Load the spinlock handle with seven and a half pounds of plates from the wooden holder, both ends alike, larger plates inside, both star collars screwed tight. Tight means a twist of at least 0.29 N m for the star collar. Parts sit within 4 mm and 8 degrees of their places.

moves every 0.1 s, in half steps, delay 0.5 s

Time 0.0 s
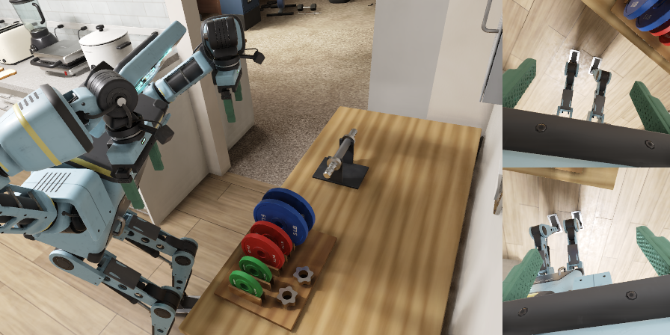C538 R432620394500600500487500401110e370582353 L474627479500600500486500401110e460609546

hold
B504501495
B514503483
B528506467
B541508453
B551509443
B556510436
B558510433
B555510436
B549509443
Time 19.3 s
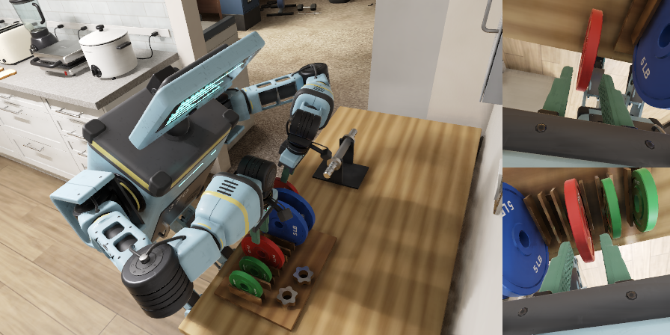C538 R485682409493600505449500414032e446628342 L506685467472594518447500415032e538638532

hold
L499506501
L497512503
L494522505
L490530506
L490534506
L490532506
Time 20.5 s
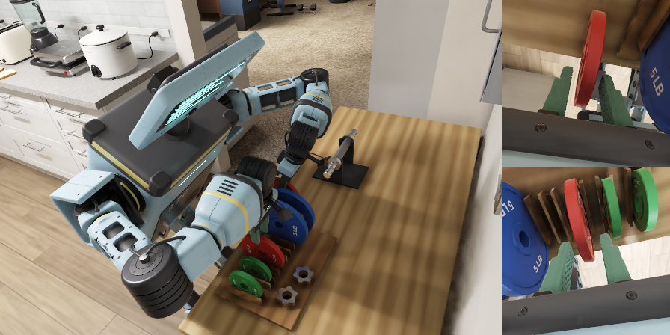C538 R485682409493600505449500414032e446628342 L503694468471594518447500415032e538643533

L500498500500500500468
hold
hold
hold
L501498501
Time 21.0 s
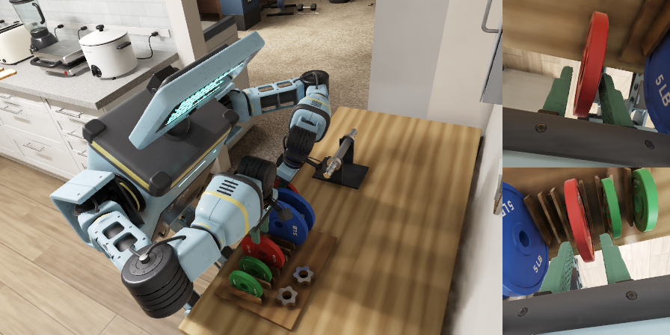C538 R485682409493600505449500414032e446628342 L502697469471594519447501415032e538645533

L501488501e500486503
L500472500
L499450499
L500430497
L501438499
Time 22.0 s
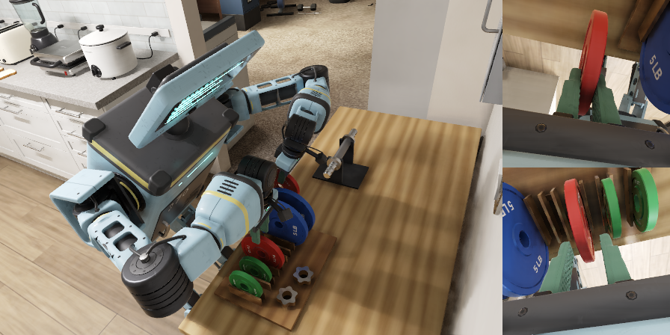C538 R485682409493600505449500414032e446628342 L502686469472594518447501415015e538640533

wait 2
R500506503500498500500 L500482500
R501514507 L500468500
R501526507500498500500 L501452499e497474500
R501534507500498500500 L500442500e497468500
R497536505 L500448500e497474497
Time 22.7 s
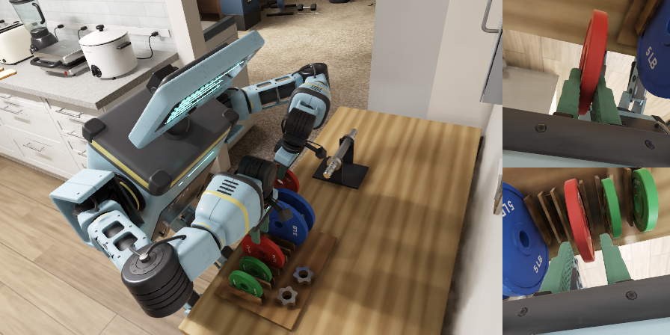C538 R485682409493600505449500414032e446628342 L502683469472594518447501415015e538638533

R497534503 L499464499e499482499
R499528501 L499480499500500503500
R499518501
R497508500
L500494500
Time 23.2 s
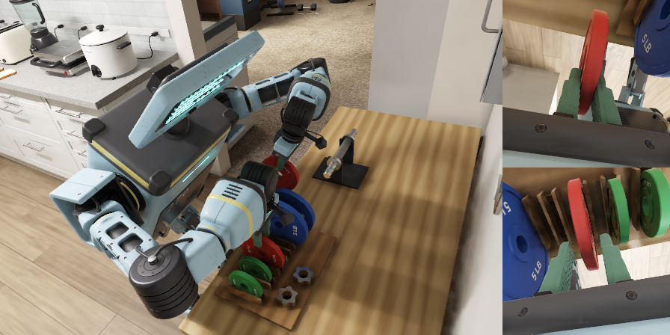C538 R485688411493600504450500413032e447631342 L502673469472594518447501415014e537634533

hold
R500500500500500500468
hold
hold
hold
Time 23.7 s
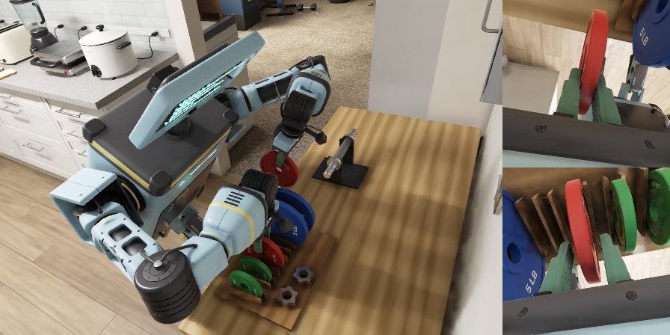C538 R485693411493600504450500413032e448634342 L502670469471594518447500415015e537632533

R499498499
R499490499
R500476500
R501452501
R501432501
R510414499
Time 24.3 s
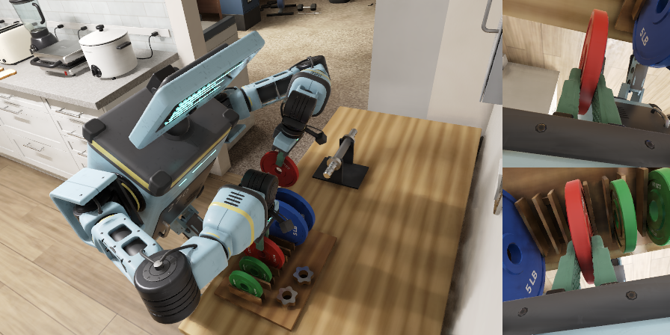C538 R485693411493600505450500413014e448634342 L502670469471594518447500415015e537632533

R521408497500500497500e498452513
R546414494498500494500e504452520
R564420491496502493500e515462529
R571420490498502494500e518462535
R571420490498500494500e518462538
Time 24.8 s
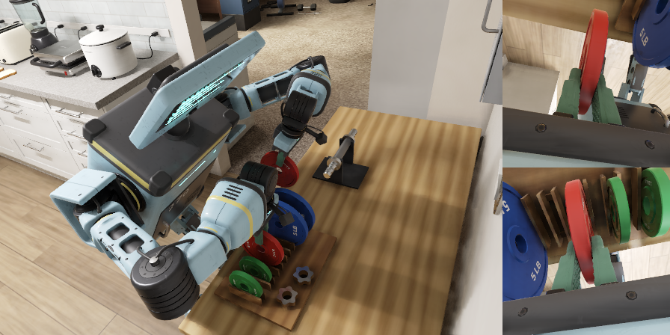C538 R485686411492600504450500413014e448630343 L503670469471594518447500415015e537632533

R567422491498500494500e516464539
R560428492498502494500e516470539
R543446494e512478532
R527462495e506482522
R511480498499500499500
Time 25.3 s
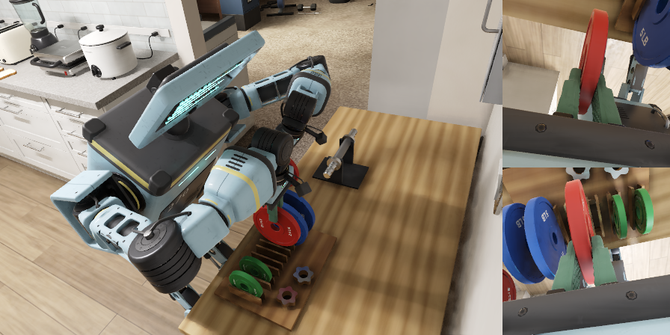C538 R498664409496600502450500414014e450619349 L503671469471594518447500415015e537632533

hold
R499494501
hold
hold
R497492500
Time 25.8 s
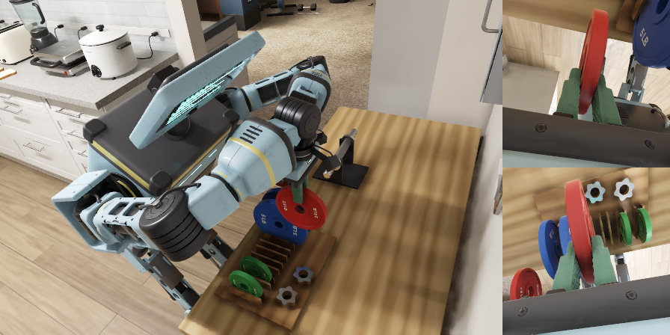C538 R513649407499600501449500414014e454612358 L503670469471594518447500415015e537632533

hold
R494490500 L497492500
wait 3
B500501500
B500504500
B500508500
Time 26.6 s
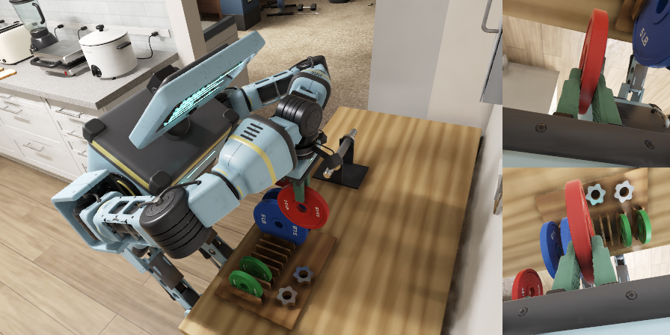C538 R513648406500600500449500414014e455612359 L502670469471594518447500415015e537632533

B500513500
B500518500
B500521500
B500524500
B500528500
B500531500
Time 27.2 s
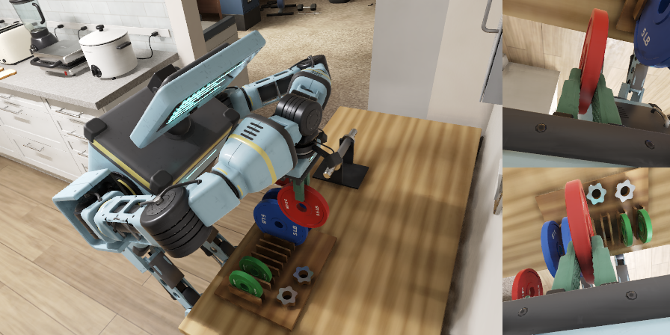C538 R513648408500600500449500414014e455612360 L503670470471594518447500415015e538632534

B500533500
B500534500
B500536500
B500537500
B500537500
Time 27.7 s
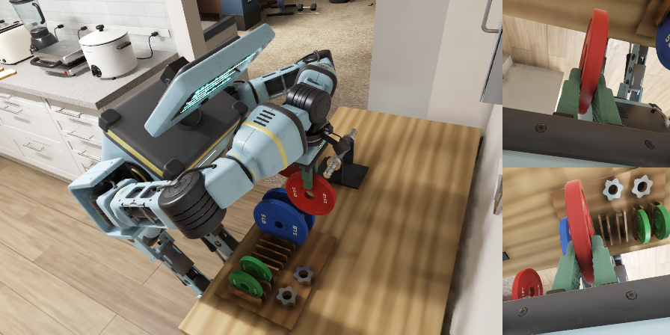C538 R520648418500600500449500414014e462612371 L509670481471594518447500415015e544632545

B500536500
B500535500
B499534500
B499532500
B500530500
